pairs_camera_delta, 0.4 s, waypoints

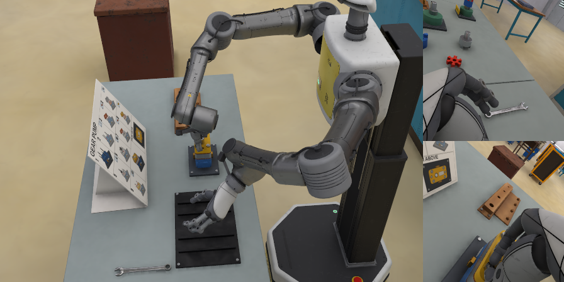R -49 17 1745, 4 75 66, -18 -65 74, 0, tips 18 39 123, 19 61 124, 7 49 67, -11 46 60. L -60 211 1456, -76 31 58, 12 -80 59, 68, tips 12 -9 134, 26 -93 135, 7 -93 135, -11 -44 71. Base. Camera 1279, -3 -75 -66

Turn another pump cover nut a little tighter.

R: position x=-1 y=+4 z=+2 rotation rx=+0.0 ry=+0.3 rz=+0.2 grip=+2 thumb thumb_x=+0 thumb_y=-2 thumb_z=+0 index index_x=+0 index_y=+1 index_z=+0 middle middle_x=+0 middle_y=+0 middle_z=+0 ring ring_x=+0 ring_y=+0 ring_z=+0 | L: position x=-1 y=+1 z=+0 grip=+1 thumb thumb_x=+0 thumb_y=+0 thumb_z=+0 index index_x=+0 index_y=+0 index_z=+0 middle middle_x=+0 middle_y=-1 middle_z=+0 ring ring_x=+0 ring_y=+0 ring_z=-1 | base forward=+0 left=+0 turn_left=+0.0
